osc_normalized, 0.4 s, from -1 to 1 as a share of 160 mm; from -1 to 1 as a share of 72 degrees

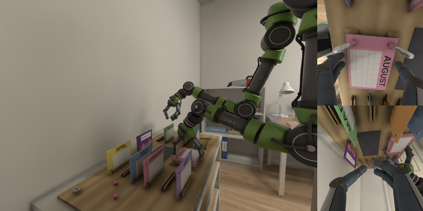R 599 -57 185, -1 67 -74, -100 -1 1, 14, tips 0 -16 145, 12 15 147, -12 15 146. L 447 89 42, -1 0 -100, 100 -2 -1, 117, tips 0 68 145, 12 -67 147, -12 -66 147. Base. Camera 242 731 357, 48 -87 -11, -88 -48 -3

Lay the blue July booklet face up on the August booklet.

[-0.017, 0.280, -0.017, 0.000, 0.000, 0.000, 0.77, 0.000, 0.000, 0.000, 0.000, 0.000, 0.000, 0.000, 0.000, 0.000, 0.062, 0.052, 0.474, 0.016, -0.064, 0.075, -0.85, 0.000, 0.000, 0.000, 0.000, 0.000, 0.000, 0.000, 0.000, 0.000, 0.000, 0.000, 0.000]
